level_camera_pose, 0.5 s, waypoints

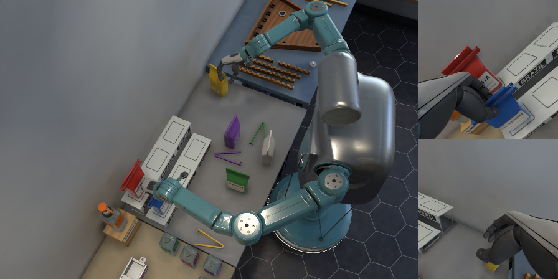R -16 1430 1017, -21 89 -40, -89 0 46, 27, tips 16 25 124, 21 68 126, 4 68 126. L -292 1436 507, 1 100 1, 89 0 -45, 15, tips 15 -31 124, 21 -60 126, 4 -61 126. Base. Camera 1641, -6 89 45, 100 6 0
R496857504479589460411500546027t500500500i500500500m500500500 L427859377501600501589500455015t500500500i500500500m500500500 B500500500

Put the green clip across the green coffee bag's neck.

R496857504479589460411500546028t500499500 L428840377501600501589500455028t500505500i500491500m500493500
